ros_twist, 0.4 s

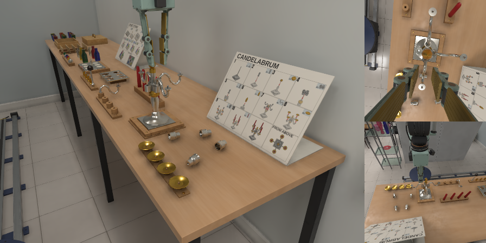R 802 -57 284, 0 0 -100, 100 1 0, 34. Base. Camera 412 -921 507, 44 78 -45, 87 -50 -2

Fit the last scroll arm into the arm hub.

twist: {linear: {x: -0.033, y: 0.148, z: 0.095}, angular: {x: 0.01, y: 0.00, z: 0.31}}
gripper: {position: 0.034}
cmd_vel: {linear: {x: 0.000, y: 0.000}, angular: {z: 0.000}}
